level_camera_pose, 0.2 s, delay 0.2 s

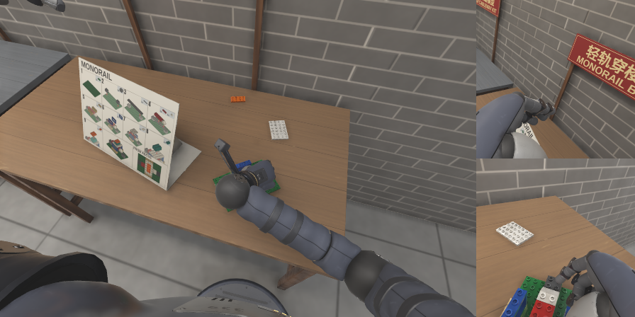R 42 584 354, -19 87 46, 91 -2 41, 49, tips 15 3 124, 15 91 125, 6 44 74, -10 41 66, -22 39 59. L -278 121 369, 54 56 63, 72 8 -69, 96, tips 15 12 123, 21 -106 124, 4 -106 125, -13 -107 122, -28 -104 102. Base. Head 13 55. Camera 681, 0 82 57, 100 0 0
R511646339481587546591498541049t500500500i500500500m500500500r500500500l500500500 L430530342554556563572508431096t500500500i500500500m500500500r500500500l500500500 B500500500 E500500

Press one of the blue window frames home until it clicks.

R509644349496597524590493543049l501500500
